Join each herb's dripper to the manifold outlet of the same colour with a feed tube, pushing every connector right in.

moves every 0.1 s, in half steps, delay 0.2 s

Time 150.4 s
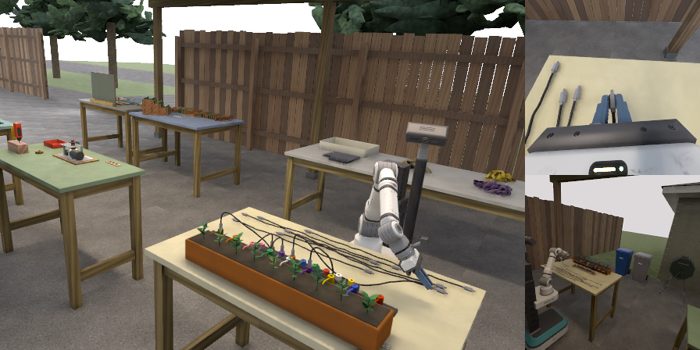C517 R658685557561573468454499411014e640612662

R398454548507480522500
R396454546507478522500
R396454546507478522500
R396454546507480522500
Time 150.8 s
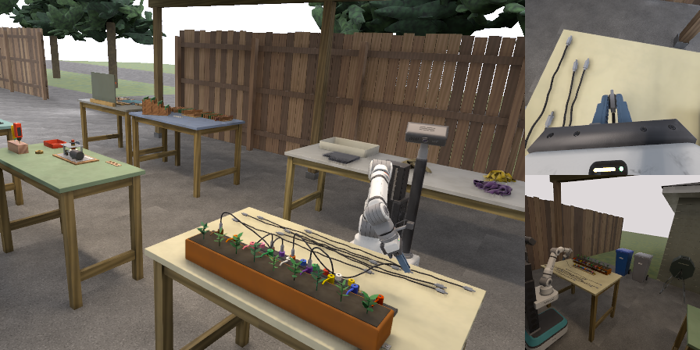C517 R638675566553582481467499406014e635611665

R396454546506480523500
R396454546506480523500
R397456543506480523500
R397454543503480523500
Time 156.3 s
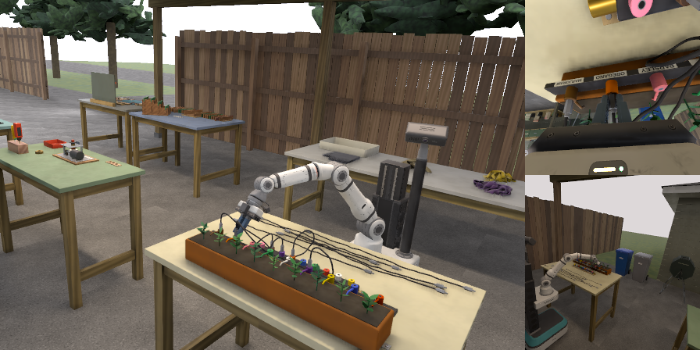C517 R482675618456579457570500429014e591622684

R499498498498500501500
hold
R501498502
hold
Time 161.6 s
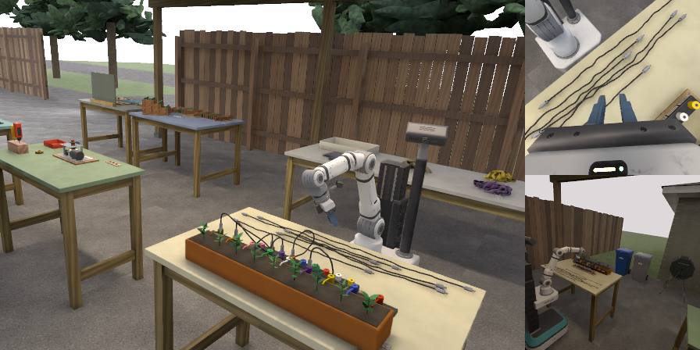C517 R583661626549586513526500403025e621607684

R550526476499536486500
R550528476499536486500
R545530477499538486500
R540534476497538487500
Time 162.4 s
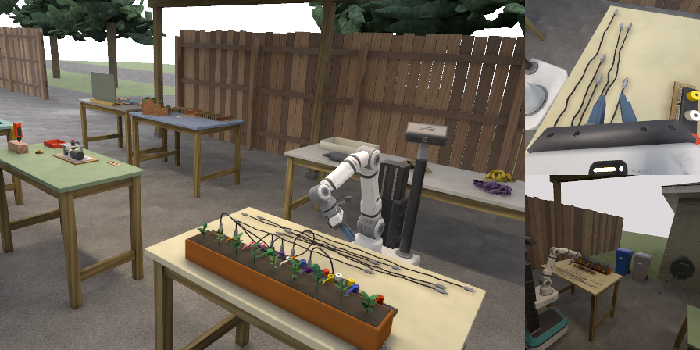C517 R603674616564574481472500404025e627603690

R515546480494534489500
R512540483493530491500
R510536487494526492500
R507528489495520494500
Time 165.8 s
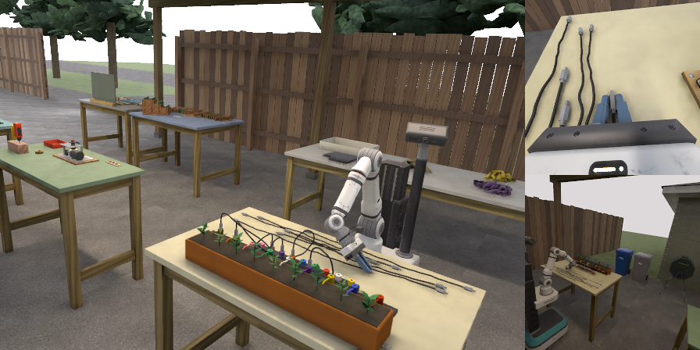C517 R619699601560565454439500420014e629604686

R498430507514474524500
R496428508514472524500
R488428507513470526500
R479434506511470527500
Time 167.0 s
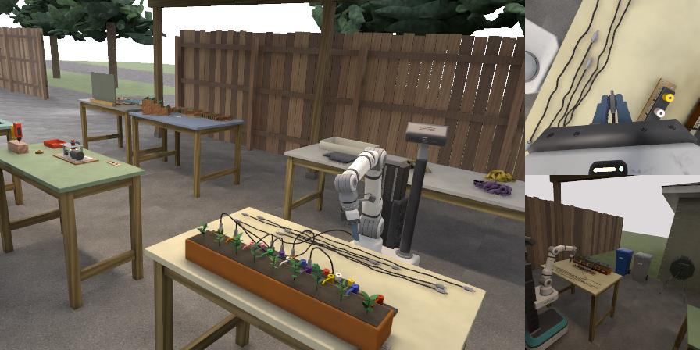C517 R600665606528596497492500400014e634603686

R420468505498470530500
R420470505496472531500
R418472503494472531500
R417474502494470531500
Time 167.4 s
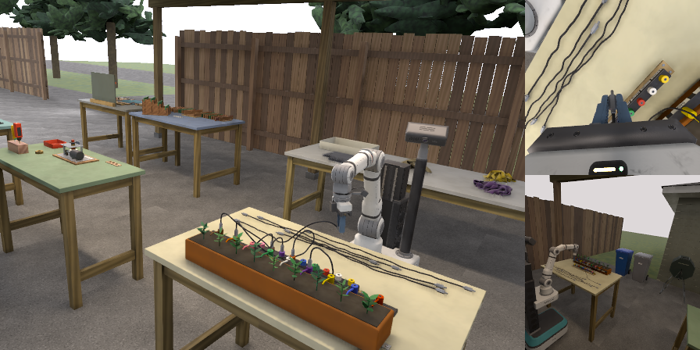C517 R584659607508600501513500401014e631604684

R417480502492470529500
R420488499491472530500
R431500496489472529500
R441514493487470528500
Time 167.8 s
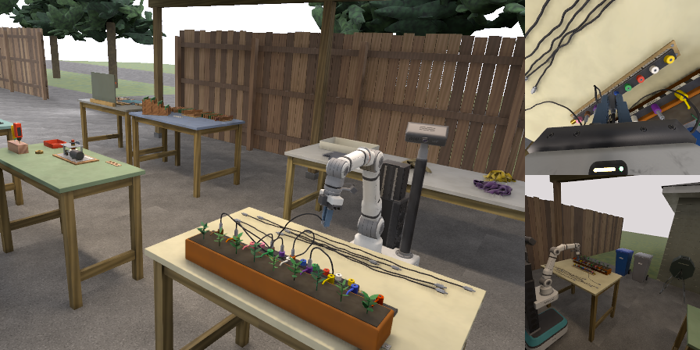C517 R567655607488599496533500406014e629604684

R453532489485470527500
R463548486485470527500
R475560481484472525500
R482570481481472525500
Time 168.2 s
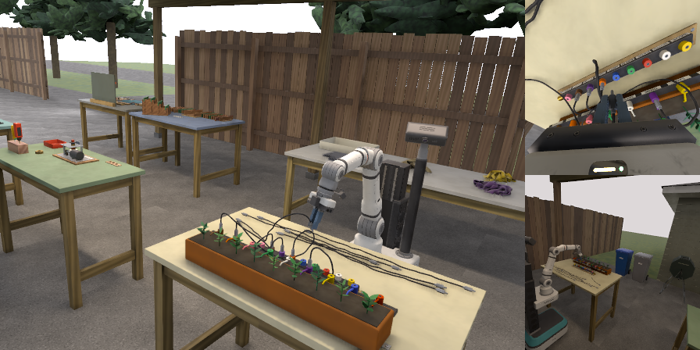C517 R556659605472594483552500414014e630603688

R487570480482472522500
R491564482482474519500
R491556482484476515500
R493548485486480514500
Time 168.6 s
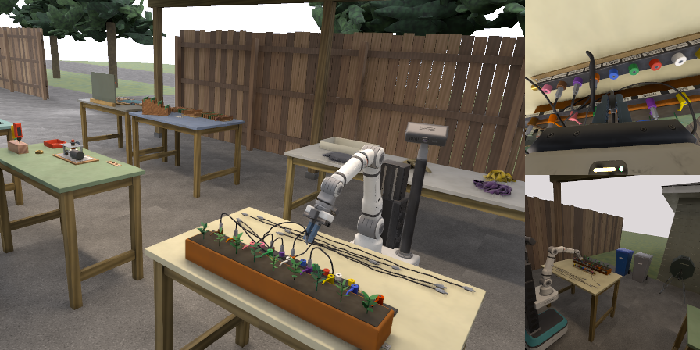C517 R552672601462586465567500426014e632601692

R494536489489486511500
R495528491491490507500
R496514495495494504500
R499506498
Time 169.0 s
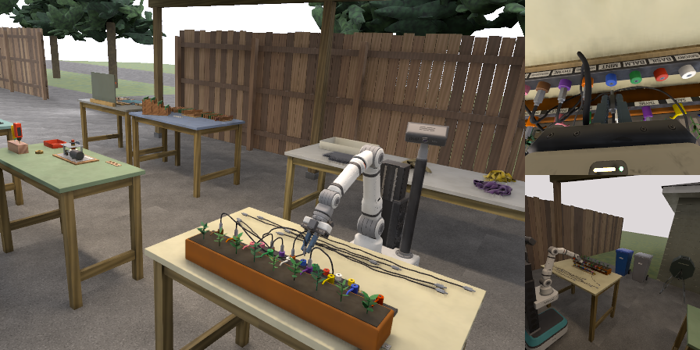C517 R551681599460579454576500434014e632601692

hold
hold
hold
R500500500
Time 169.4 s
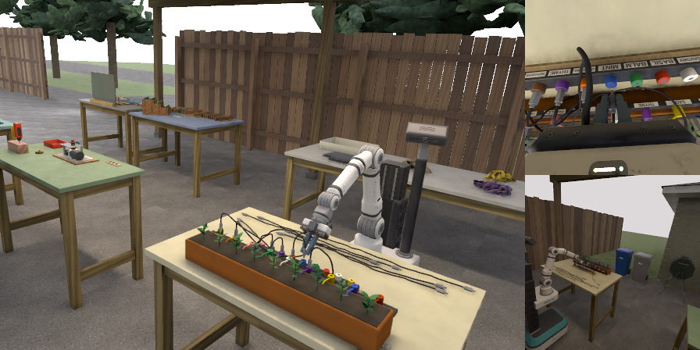C517 R551682598460578451577500436014e631602692

R500506500
R498512501
R498516501
R500514500
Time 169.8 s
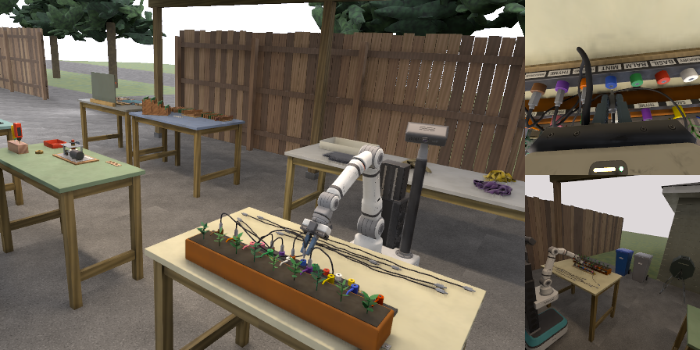C517 R551683598460578451577500436014e631602692

R500516500
R500516500
R500522500
R499526498502500499500
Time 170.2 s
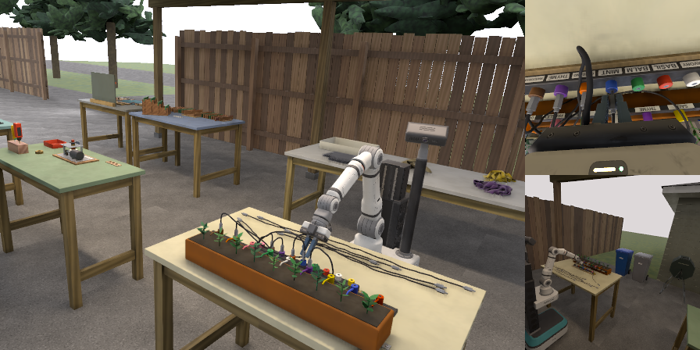C517 R551686599460577451577500436014e630602691

R499526498503500498500
R499528498
R499522498
hold
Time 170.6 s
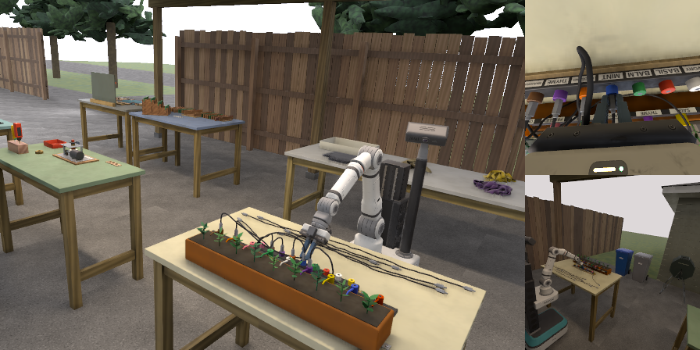C517 R550688599460577451577500436014e630602690

R499514498
R500506500503500498500
R500502500
R500498500
R500498500500498500500
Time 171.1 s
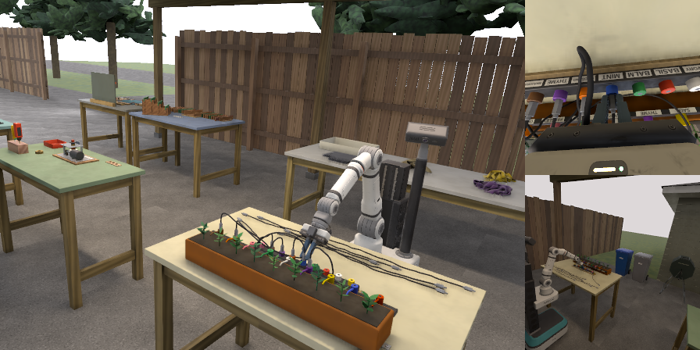C517 R551688599459577451577500436014e630602690

hold
hold
hold
hold
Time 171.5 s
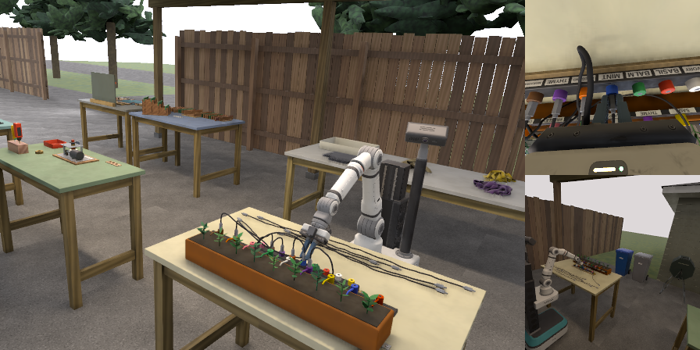C517 R550688599460577451577500437014e630602690

R500498500500500500511
hold
hold
hold
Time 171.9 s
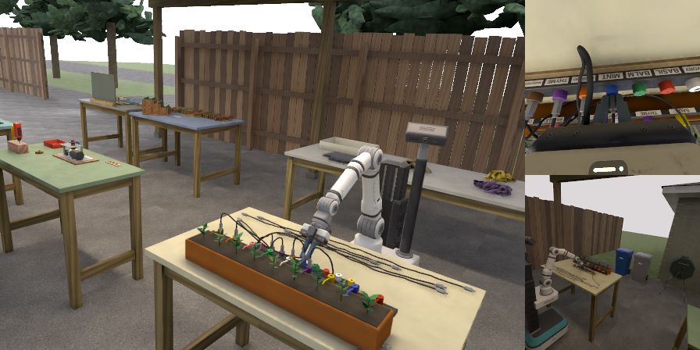C517 R550688599460578451577500437019e630602690

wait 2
R508482507505496496500
R514460514509490493500
R521432524516484488500
R526420530519480485500
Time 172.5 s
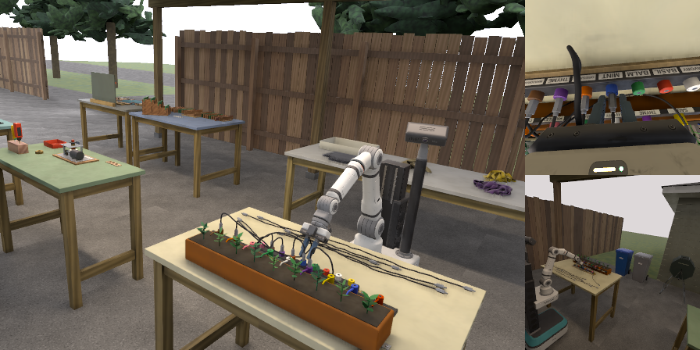C517 R551686599462579452578500438025e630602691

R530408535523476484500
R529404540526474485500
R516416549529472485500
R499432557530472486500
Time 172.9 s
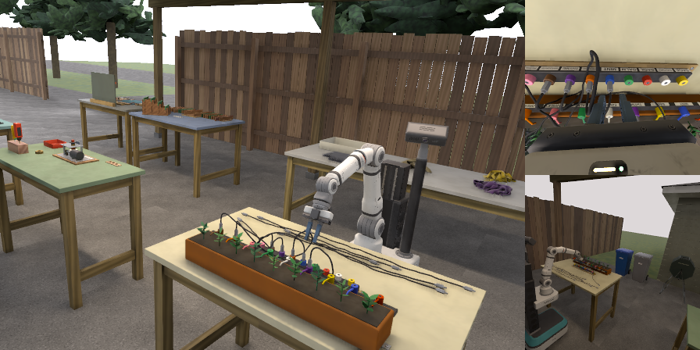C517 R557669605477588459587500450025e633600695

R480452569531474488500
R467466577533474490500
R448482586531474491500
R438494592531474491500
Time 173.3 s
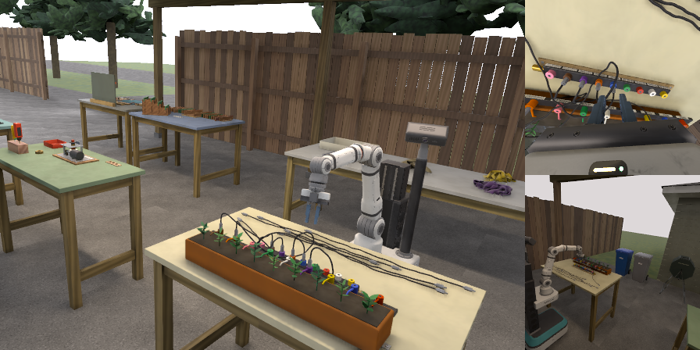C517 R556656617491596475595500467025e631601695

R432502597532474492500
R430504599532474495500
R427504598532474498500
R427508598533474500500
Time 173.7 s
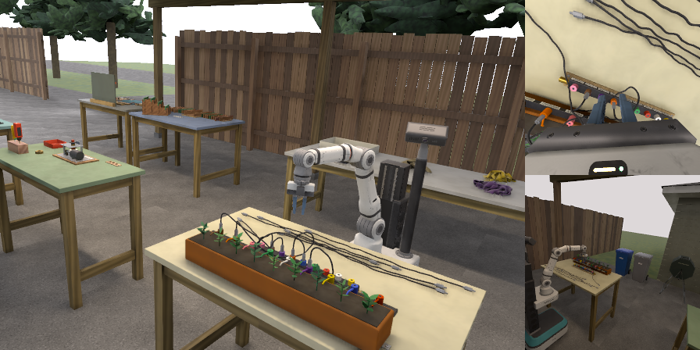C517 R544655635500600494599499486025e621604692

R426512597534472501500
R426516597534472501500
R426522597534474504500
R428528595532474505500
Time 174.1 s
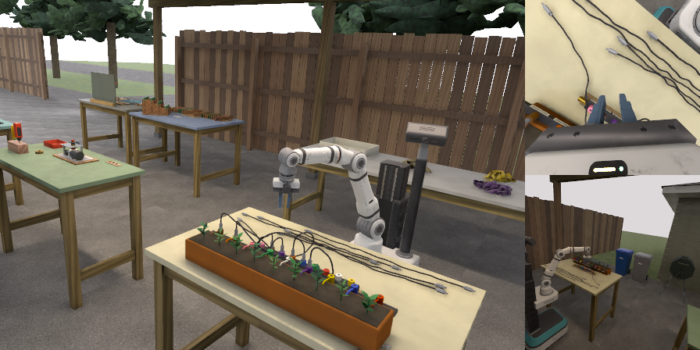C517 R530656655500599516600500505025e612608691

R426530594532472508500
R423530593532472508500
R425532592533472510500
R425534589531474511500
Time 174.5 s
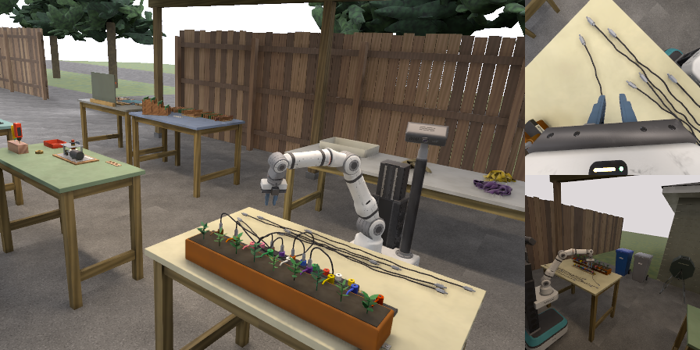C517 R515662674492593535597500523025e605611692

R427538585531472514500
R429544581530472515500
R441554567528472516500
R452566553527474515500
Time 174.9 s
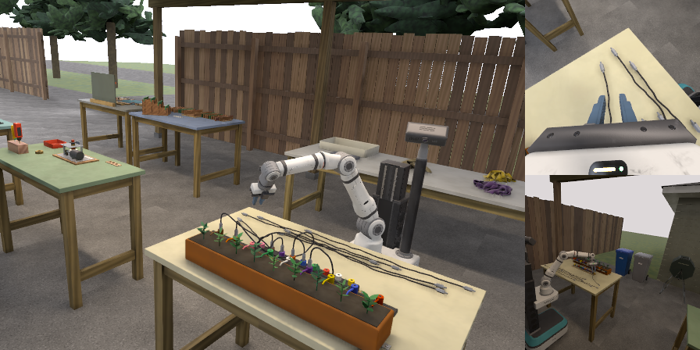C517 R501669691478583551592499540025e601613694

R464572536524476514500
R473570524518480514500
R481558518514484512500
R487546513512486509500
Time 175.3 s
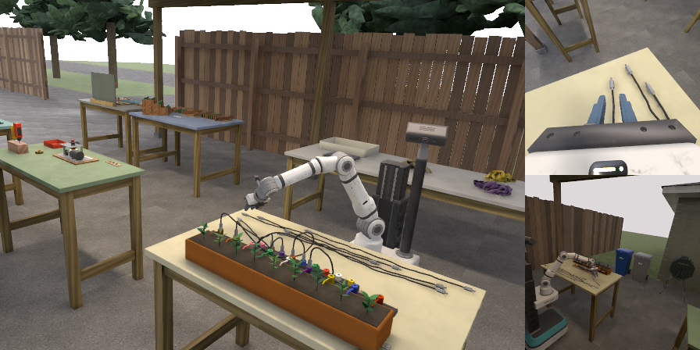C517 R492681702462571560584499555025e599613696

R492528506
hold
hold
hold
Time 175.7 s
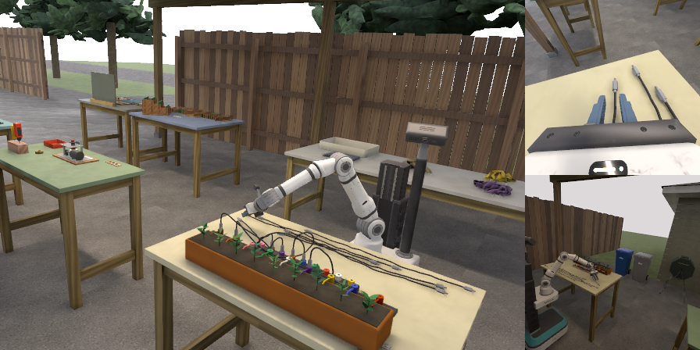C517 R490689704454565561579499561025e598614696

R491508515500502500500
R482518532500504500500
R472528548497506500500
R471530551497508500500
R473532547
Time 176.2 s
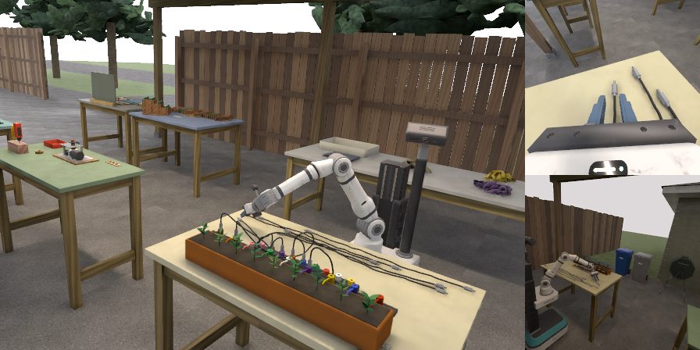C517 R487692708455565561580499560025e596615696

R479532535500504500500
R489528519500502500500
R498524507
R500516500
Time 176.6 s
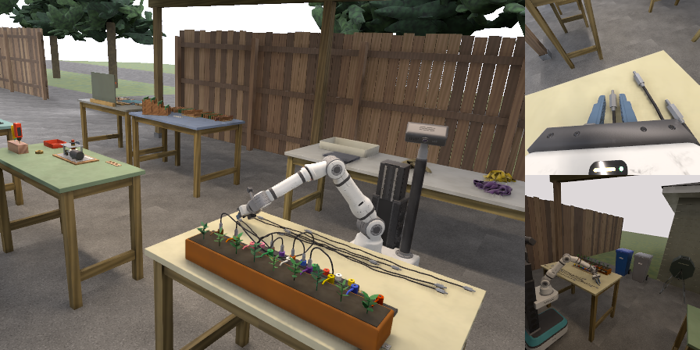C517 R483698716457566562583500556025e590619699

R500506500
R500500500
hold
hold
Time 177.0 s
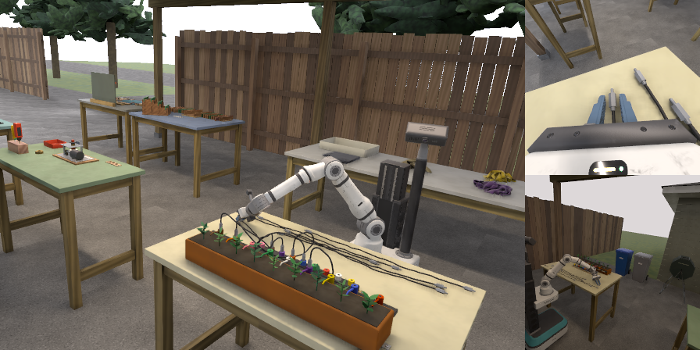C517 R482701716458566563583500556025e588620699

R500498500500500500475
hold
hold
R500500500
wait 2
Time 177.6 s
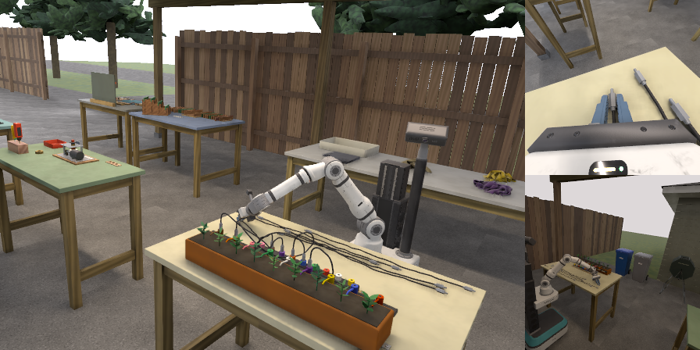C517 R482701716458566563583500556014e588620699

hold
hold
R502478499496504498500
R503454500493508495500
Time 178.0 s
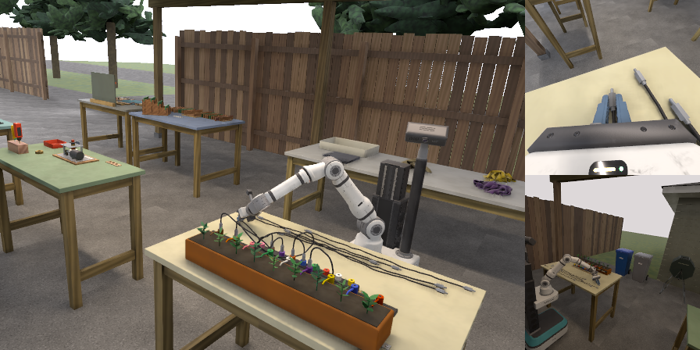C517 R482701716458566563583500556012e588620699

R504424499488510491500
R508414497485512491500
R522410473481516489500
R538418447479518489500
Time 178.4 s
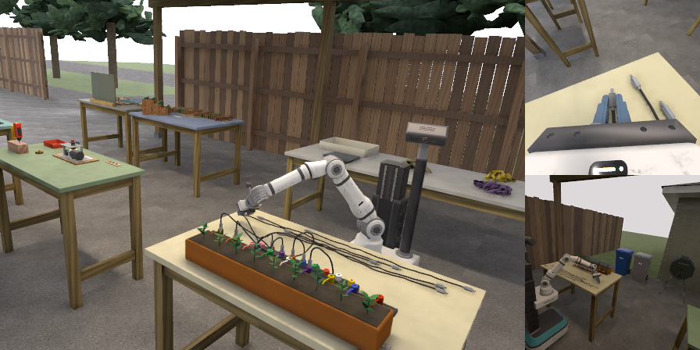C517 R483690716463571561585499552012e590619700

R553434422479518489500
R560448412479518489500
R564458404478518492500
R564464404478518492500
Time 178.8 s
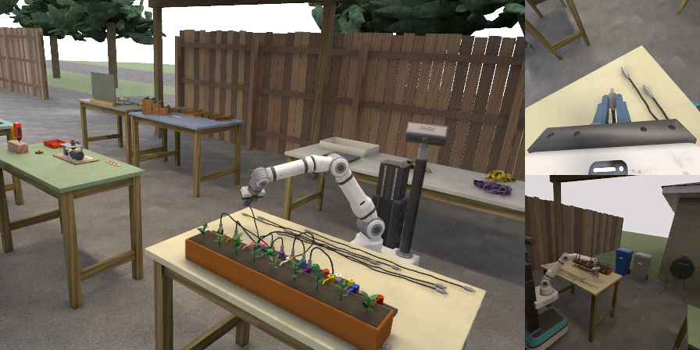C517 R489676707474580555590500543012e594616699

R566468402478518492500
R564468401478516492500
R566468400479516493500
R566470400478516495500
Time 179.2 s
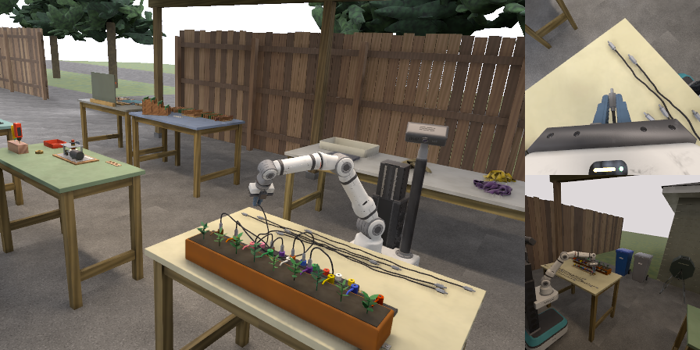C517 R504668685486589543595500530012e598614694

R565474398478518495500
R565476398478518495500
R565476398478518495500
R565476398478516497500
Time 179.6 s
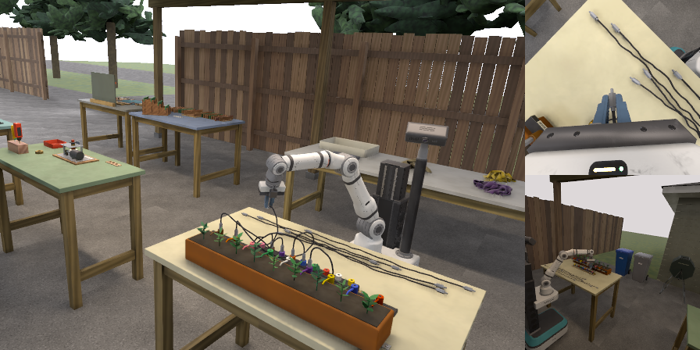C517 R517662665494595531598500519012e603613690

R565478398478516497500
R563478396476516499500
R563478396476516499500
R563478396476516499500
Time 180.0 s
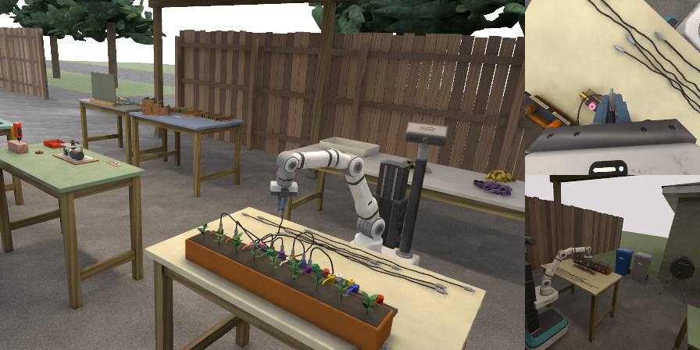C517 R530657645498598517600500508012e607612686

R563478396477516500500
R562478398477516500500
R562476398477516500500
R562476398477516500500
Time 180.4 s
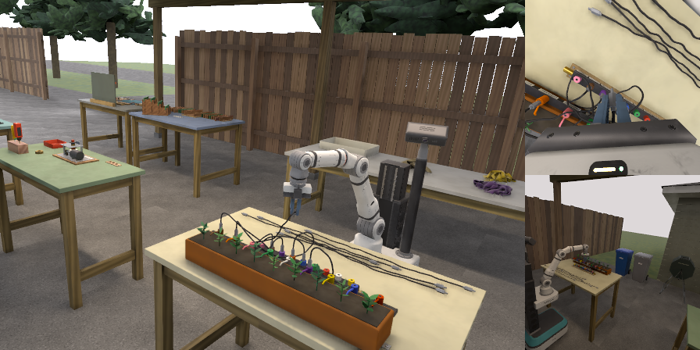C517 R542653624500600502600500497012e612611682

R561476396477516503500
R562476395477516503500
R563478396477516503500
R561484396477516503500
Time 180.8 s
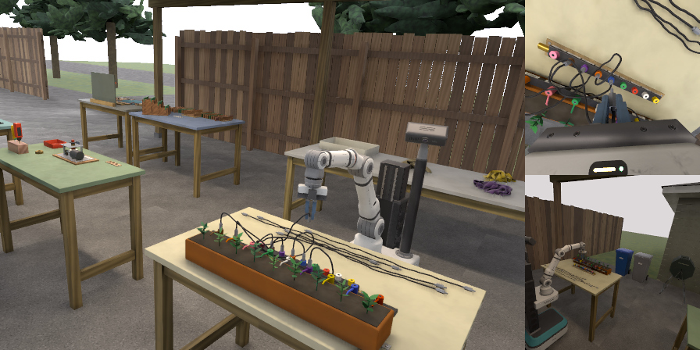C517 R555648603498599487599500485012e617610678

R561492396477516506500
R561496396477516506500
R563504396477516506500
R561510396478516507500
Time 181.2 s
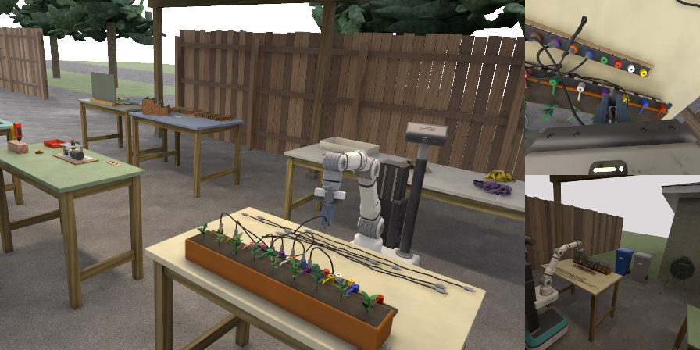C517 R567645582492596473597500474012e622610673

R561514396478516507500
R559514397478516507500
R556518397479516509500
R552524401479516509500
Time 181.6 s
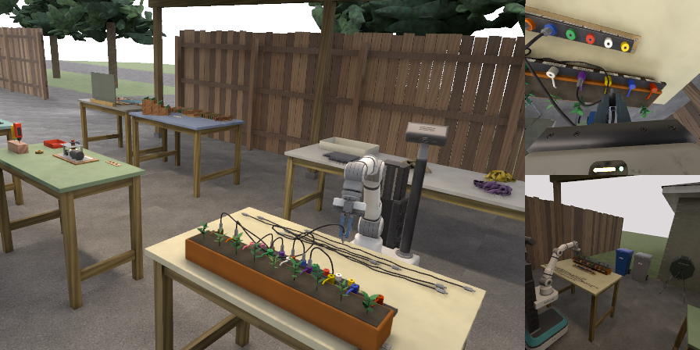C517 R579647561484590460593500463012e628611668

R535542412479516509500
R515558432480516510500
R497564451483514511500
R490562467486510508500
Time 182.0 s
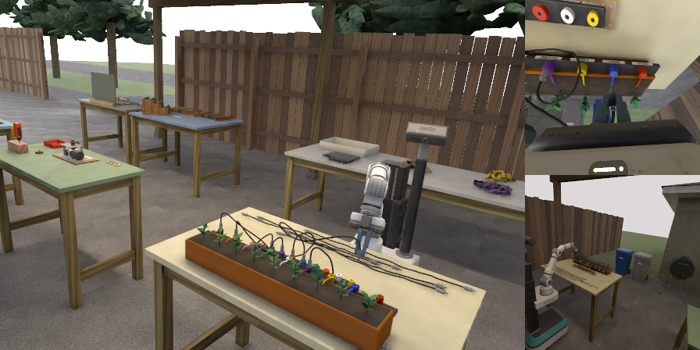C517 R588652544475584452589500454012e633615660

R485550481489508506500
R487538487492506503500
R494520492
hold
